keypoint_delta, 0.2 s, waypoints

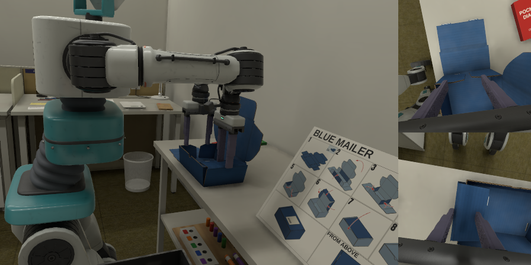R 116 363 975, 1 100 -1, -40 2 92, 52. L 21 362 1171, 1 100 0, 92 0 40, 82. Base. Camera 447, 2 27 96, 100 -8 0

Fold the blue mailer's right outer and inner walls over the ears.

R501504498502501497498499505 L500503501496500497504500501 B500500500
